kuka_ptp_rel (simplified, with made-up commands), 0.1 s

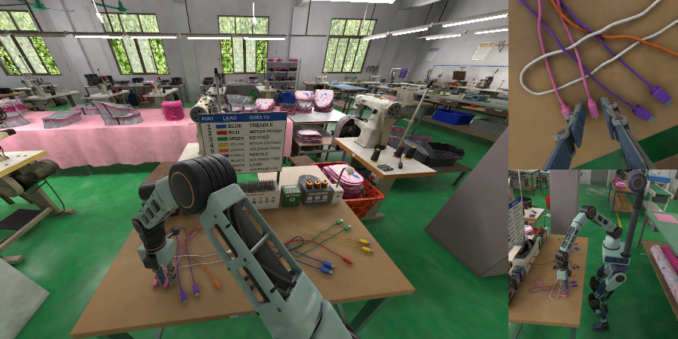R joints -38 51 15 89 -7 45 -114, 364 424 30, -12 4 -99, -22 -98 -1, 30. Torso joints 366. Base. Head -6 32. Camera 9 126 724, 84 -9 -53, -10 -99 0

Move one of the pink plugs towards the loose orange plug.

GRIP(0.0)
